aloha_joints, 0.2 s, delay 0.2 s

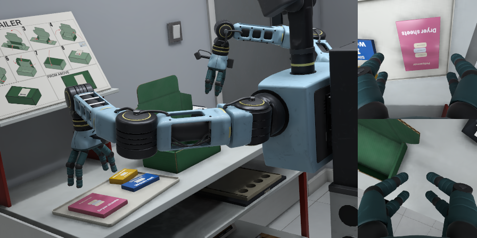R joints 120 51 -99 95 -75 88 -72, 525 -220 1052, 24 11 -97, 43 -90 0, 28, tips 19 -22 131, 19 22 131, -19 22 131, -19 -23 131. L joints 99 65 -90 86 -87 100 112, 500 391 948, -1 0 -100, -1 100 0, 108, tips 19 62 131, 19 -62 131, -19 -63 131, -19 62 131. Torso joints 609. Base. Camera -554 1180 1412, 65 -72 -25, -76 -65 -11
[1.735, 1.133, -1.568, 1.498, -1.513, 1.737, 1.949, 0.97, 0.019, 0.062, 0.131, 0.019, -0.062, 0.131, -0.019, -0.063, 0.131, -0.019, 0.062, 0.131, 2.089, 0.893, -1.725, 1.653, -1.312, 1.541, -1.250, 0.25, 0.019, -0.022, 0.131, 0.019, 0.022, 0.131, -0.019, 0.022, 0.131, -0.019, -0.023, 0.131, 0.609, 0.000, 0.000, 0.000]

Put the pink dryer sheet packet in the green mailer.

[1.696, 1.173, -1.581, 1.543, -1.525, 1.683, 1.997, 1.00, 0.019, 0.065, 0.131, 0.019, -0.065, 0.131, -0.019, -0.065, 0.131, -0.019, 0.065, 0.131, 2.089, 0.892, -1.725, 1.652, -1.311, 1.541, -1.250, 0.26, 0.019, -0.022, 0.131, 0.019, 0.023, 0.131, -0.019, 0.023, 0.131, -0.019, -0.023, 0.131, 0.609, 0.000, 0.000, 0.000]
